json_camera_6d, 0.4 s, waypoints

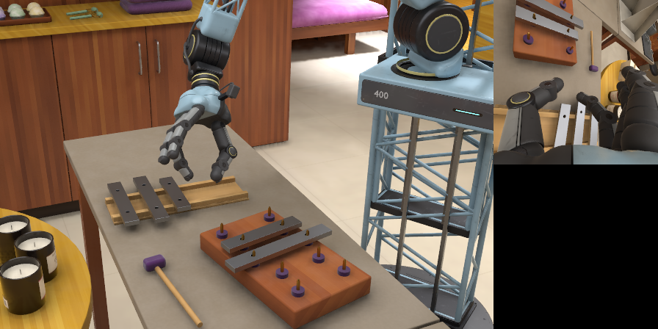R -89 5 1293, 0 91 -42, -77 -27 -58, 102, tips 0 -35 176, 30 90 178, 0 90 178, -30 13 178. Camera 682, 0 -90 -43
{"arm": {"position": [-0.089, 0.005, 1.293], "rotation": [0.641, -0.325, -0.696, -0.768, -0.272, -0.580], "gripper": 0.102, "thumb": [0.000, -0.035, 0.176], "index": [0.030, 0.090, 0.178], "middle": [0.000, 0.090, 0.178], "ring": [-0.030, 0.013, 0.178]}}

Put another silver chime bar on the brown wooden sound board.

{"arm": {"position": [-0.148, 0.009, 1.381], "rotation": [0.768, -0.412, -0.491, -0.588, -0.149, -0.795], "gripper": 0.102, "thumb": [0.000, -0.034, 0.175], "index": [0.030, 0.090, 0.178], "middle": [0.000, 0.090, 0.178], "ring": [-0.030, 0.013, 0.178]}}
